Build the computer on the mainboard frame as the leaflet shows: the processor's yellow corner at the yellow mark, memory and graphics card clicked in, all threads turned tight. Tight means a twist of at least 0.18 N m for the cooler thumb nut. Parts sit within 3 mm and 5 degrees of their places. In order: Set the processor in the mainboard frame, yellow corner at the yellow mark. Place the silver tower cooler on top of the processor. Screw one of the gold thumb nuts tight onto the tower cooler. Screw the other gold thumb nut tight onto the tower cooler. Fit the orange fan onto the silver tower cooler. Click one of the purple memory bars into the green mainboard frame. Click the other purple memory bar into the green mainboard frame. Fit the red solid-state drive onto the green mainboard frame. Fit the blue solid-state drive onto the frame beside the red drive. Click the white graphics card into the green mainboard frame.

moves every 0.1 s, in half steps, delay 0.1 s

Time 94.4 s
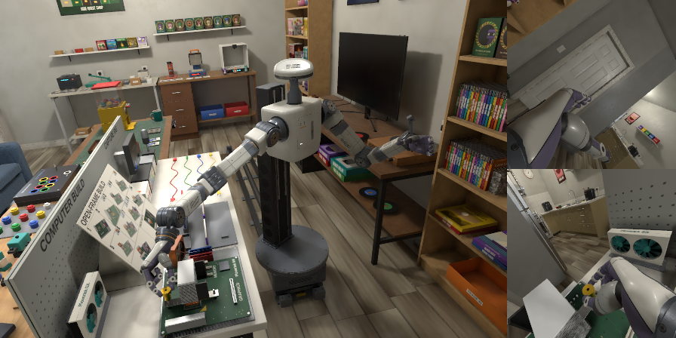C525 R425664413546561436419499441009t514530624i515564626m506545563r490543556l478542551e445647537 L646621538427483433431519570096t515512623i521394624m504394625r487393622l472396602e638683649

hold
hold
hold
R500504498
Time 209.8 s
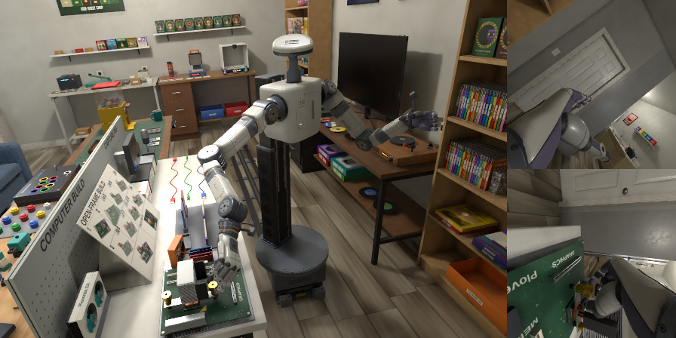C525 R459668419439567457558500418013t515527624i515567626m507543574r490540566l478539559e448620535 L645595538427483434431519570096t515512623i521394624m504394625r487393622l472396602e638658649

R502502500500498500500t500505500i500499500
Rt501507498i501492498m500500499
R500500500t503521493i504479492m500500497r500500498l501500498
Rt504532486i506468485r500500497
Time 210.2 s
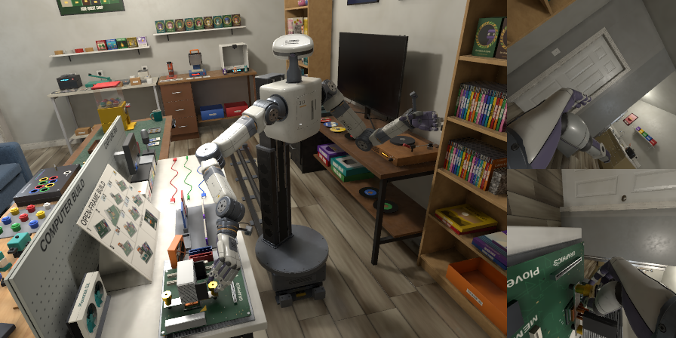C525 R459668419440567456559500419011t514528624i515564625m507543574r490540566l478539559e447620535 L646595538427483434431519570096t515512623i521394624m504394625r487393622l472396602e638658649

Rt504534485i506466484m500500497l501500497
R502500500500504500500t505534485i506467484m500500497r500500497
R501500498500520500500m500500497r500500497l500500498
R503500495500540500500m500500497r500500497l500500498
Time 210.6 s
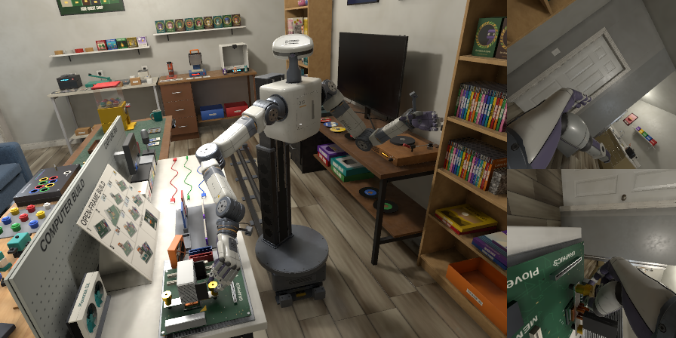C525 R459668419439567458557500418009t514529624i516562625m507543570r490540563l479539556e448621535 L645595538427483434431519570096t515512623i521394624m504394625r487393622l472396602e638658649

R502500493500550500500t506535484m500500497r500500497l500501498
R501500494500554500500
R498500492500554500500i506469485m500500497r500501497l500501498
R496500493500554502500
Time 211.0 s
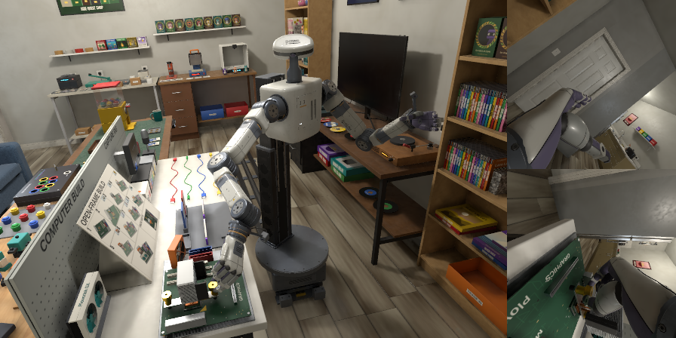C525 R460668418428568483523499403008t513530624i516561624m507543566r490540559l479541553e463631528 L646595538427483434431519570096t515512623i521394624m504394625r487393622l472396602e638658649

R494500493500554502500m500500497l500501498
R492500494500552502500m500501498r500501498
R491498498500536502500
Rt505531486i504475488m500501499r499501499
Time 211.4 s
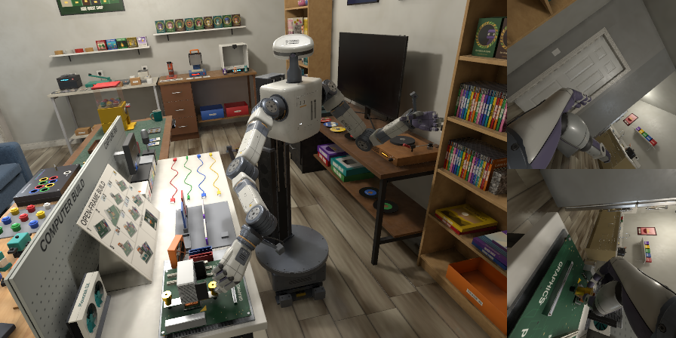C525 R461668417427568507491500400001t517535622i517558624m507544563r490541557l478542552e481630519 L646596538427483433431519570096t515512623i521394624m504394625r487393622l472396602e638658649

Rt502527488i504473486r499502499l500500499
hold
hold
Rt500514495i501485494
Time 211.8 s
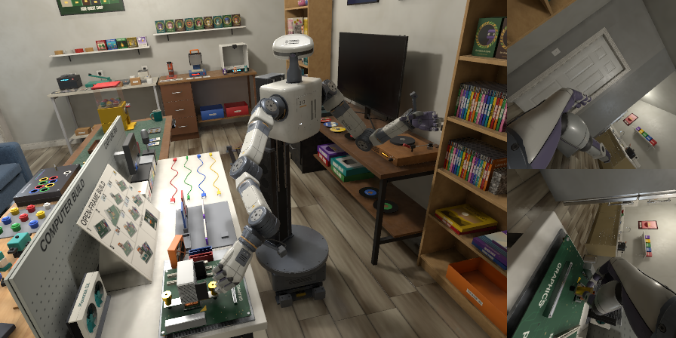C525 R461668418427568507490499401001t517535623i518559624m507545563r490543556l478542551e482630519 L646595538427483434431519570096t515512623i521394624m504394625r487393622l472396602e638658649

Rt499500500i499500500r500499500l500500501
Rt499498500i499502500
Rt500496500i500504500
Rt499492500i499508500m500499503r500499502l501500501
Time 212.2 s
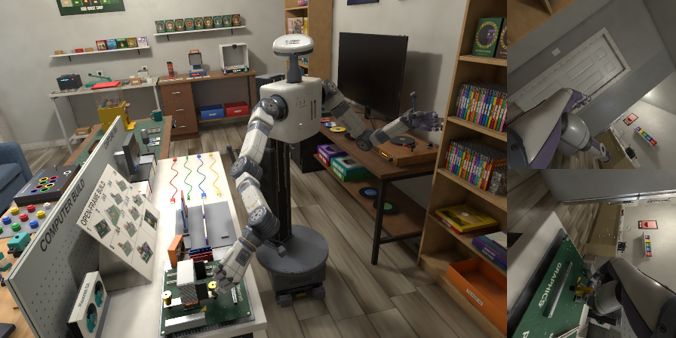C525 R461668418427568507489500401006t517533623i517561624m507545563r490542556l478542551e482630519 L646595538427483434431519570096t515512623i521394624m504394625r487393622l472396602e638658649

Rt498490501i498510501m500499506r500499506l501497503
Rt498489501i498510501r500500505l501499503
Rt499495501i499504501m499500506r500499503l501499506
Rt499499500i499500500m499500506r500500502l500500504
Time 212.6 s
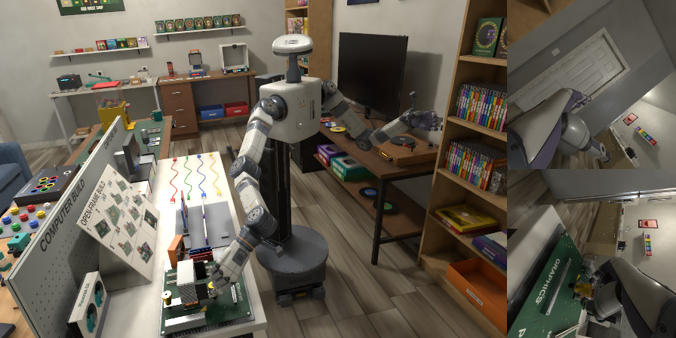C525 R459668418426567508489500401022t516522624i515572625m507544569r490541561l478540555e481630519 L645595538427483434431519570096t515512623i521394624m504394625r487393622l472396602e638658649

Rt500502500i500498500r500500502l500499504
Rr500500502l500500502
Rr500500502
Rr500500502l501500501
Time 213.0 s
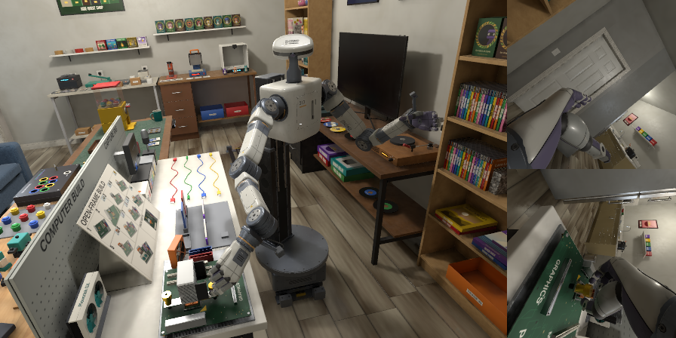C525 R459668418426567508489500401019t515523624i515571625m506543573r490541563l478539559e481630519 L645595538427483434431519570096t515512623i521394624m504394625r487393622l472396602e638658649

R500502500500496500500m500500501r500500502
R497502503500476500500
R494502508500456500500
R492500510500444500500
